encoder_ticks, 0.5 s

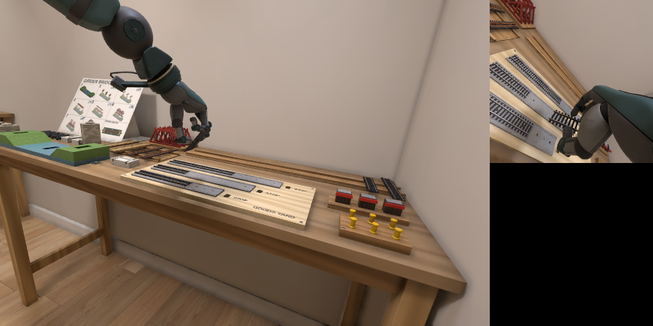R joints 53 61 58 17 -19, 535 -616 119, -7 -23 -97, 79 -61 8, 14, tips 17 26 107, 17 66 108, 6 44 65. Torso joints 642. Base. Camera 24 -682 226, 96 -9 -27, -7 -99 8
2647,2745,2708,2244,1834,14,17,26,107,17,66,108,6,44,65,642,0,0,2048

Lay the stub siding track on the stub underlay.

2647,2760,2749,2181,1689,0,17,28,106,18,61,107,6,44,65,643,0,0,2048
